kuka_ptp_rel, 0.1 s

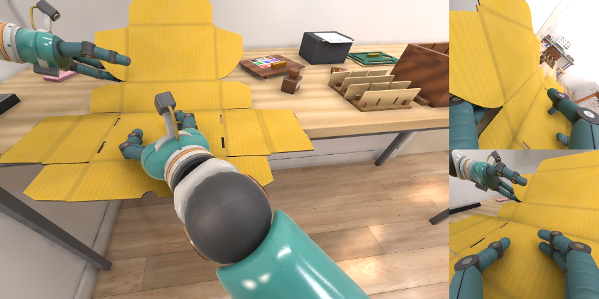R joints 8 -6 -34 102 -26 -26 108, 466 76 822, 88 43 -23, 44 -90 1, 45, tips 0 -31 145, 12 30 147, -12 32 147. L joints 52 19 16 54 77 -90 42, 606 148 883, 19 -92 -35, -77 -36 53, 77, tips 0 47 146, 12 -48 146, -12 -46 147. Torso joints 469. Base. Head -8 44. Camera 188 -11 1023, 71 -10 -69, -13 -99 0

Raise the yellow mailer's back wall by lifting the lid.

R: GRIP(44.3)
L: PTP_REL {A1 -0.76, A2 0.24, A3 -0.33, A4 2.62, A5 0.30, A6 -1.26, A7 -0.85}
L: GRIP(88.7)
L: SET_thumb({thumb_x 0.0, thumb_y 1.1, thumb_z 0.0})
L: SET_index({index_x 0.0, index_y -1.8, index_z 0.1})
L: SET_middle({middle_x 0.0, middle_y -1.1, middle_z 0.0})
